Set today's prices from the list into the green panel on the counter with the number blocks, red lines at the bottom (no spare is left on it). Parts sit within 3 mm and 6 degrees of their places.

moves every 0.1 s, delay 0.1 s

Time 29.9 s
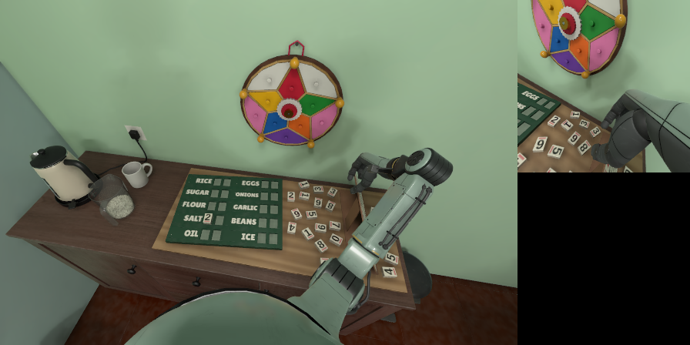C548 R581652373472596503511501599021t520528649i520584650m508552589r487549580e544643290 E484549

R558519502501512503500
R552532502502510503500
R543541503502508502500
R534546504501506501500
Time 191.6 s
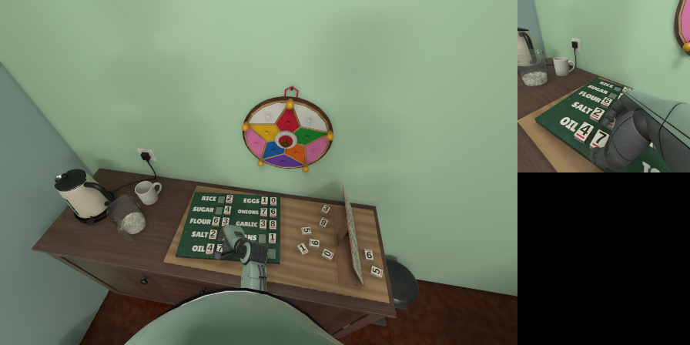C548 R461725349454589495489499599030t520522649i520590650m508552589r487548579e496668237 E484549

R536487495500504498500
R547487493500505497500
R555485492500505496500
R559484491500505496500
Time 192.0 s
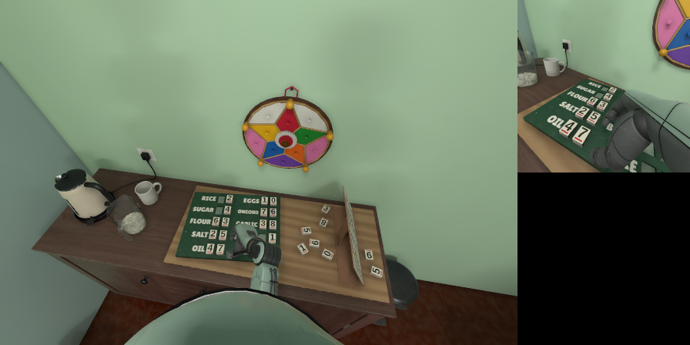C548 R476719347456590498494499600030t520522649i520590650m508552590r487548579e495667234 E484549

R560482491499505496500
R559480492499504496500
R559478493499504495500
R559477492499504495500
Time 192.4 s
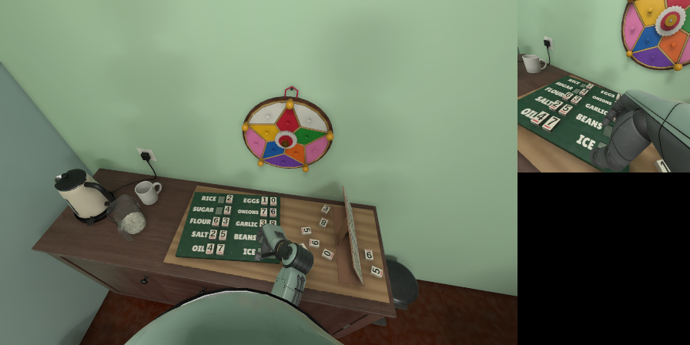C548 R502711344460592502502499600030t520522649i520590650m508552590r487548579e492668235 E484549

R559475492499504495500
R558475493499504495500
R558475493499504495500
R559475493499504495500
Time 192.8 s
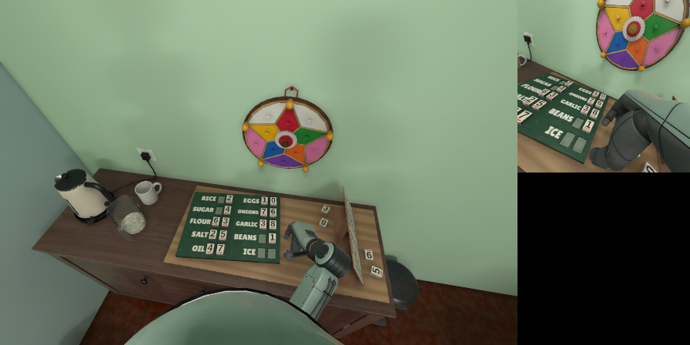C548 R528700340467594504508499600030t520522649i520590650m508552590r487548579e496668243 E484549

R559476493499504495500
R559478493498504495500
R560481493498504495500
R562485493498504494500
